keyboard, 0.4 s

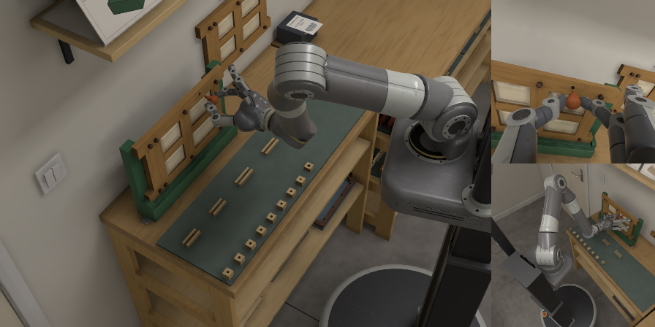R -142 1231 1337, -79 15 59, 56 -19 80, 22, tips 0 -23 175, 30 102 174, 0 21 177, -30 96 176. Base. Camera 1505, -4 75 66, 100 5 0

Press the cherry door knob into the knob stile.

> a7 w4 x15
